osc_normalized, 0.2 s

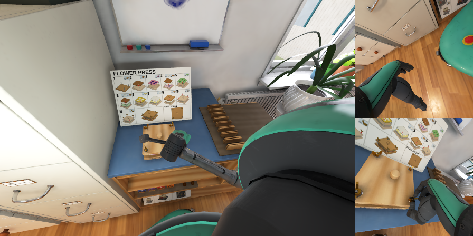R 350 -220 865, 5 -4 -100, 68 -73 6, 7, tips 19 31 106, 18 63 107, 6 43 74, -10 40 67, -21 39 60. L 50 374 457, -34 19 -92, -94 -2 34, 96, tips 15 12 123, 21 -106 124, 4 -106 125, -13 -107 122, -28 -104 102. Base. Head -33 43. Camera 96 -45 1368, 58 -40 -72, -54 -84 3

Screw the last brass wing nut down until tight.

[-0.002, -0.001, 0.070, -0.014, 0.010, 0.131, 0.82, 0.000, 0.000, 0.000, 0.000, 0.000, 0.000, 0.000, 0.000, 0.000, 0.000, 0.000, 0.000, 0.000, 0.000, 0.000, 0.000, 0.000, 0.000, 0.000, 0.000, 0.000, -1.00, 0.000, 0.000, 0.000, 0.000, 0.000, 0.000, 0.000, 0.000, 0.000, 0.000, 0.000, 0.000, 0.000, 0.000, 0.000, 0.000, 0.000, 0.000, 0.000, 0.000]
